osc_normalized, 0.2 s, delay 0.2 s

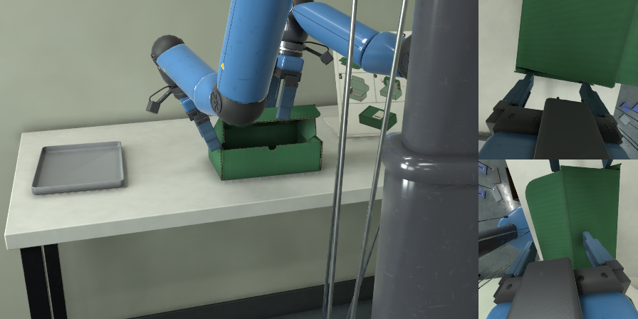R 454 193 162, -10 19 -98, 97 24 -6, 94. L 486 347 83, 9 -38 -92, -97 -24 0, 94. Base. Camera -817 270 537, 93 1 -36, 0 -100 0

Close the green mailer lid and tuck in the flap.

[0.048, 0.012, -0.061, 0.028, -0.138, 0.001, -1.00, 0.000, 0.000, 0.000, 0.000, 0.000, 0.000, -0.99, 0.000, 0.000, 0.000]
